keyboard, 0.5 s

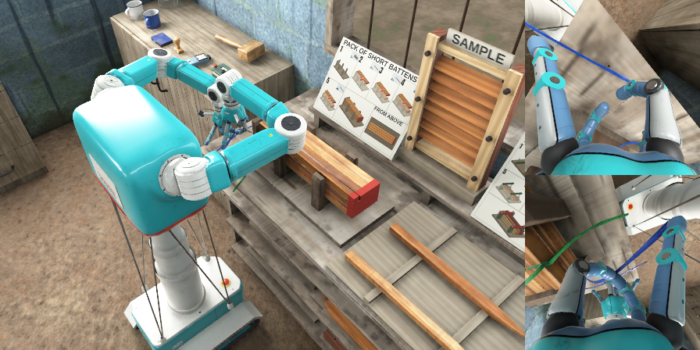R -159 1083 1284, 0 100 0, -89 0 46, 0, tips 0 -4 111, 87 0 116, 0 7 111, -79 0 120. L -221 1237 1457, 0 100 0, -61 0 79, 18, tips 0 16 111, 93 0 112, 0 -16 111, -90 0 114. Base. Camera 2093, -4 71 70, 100 6 0

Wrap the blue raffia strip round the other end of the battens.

R> s1 q1 L> a8 f7 s3 q6
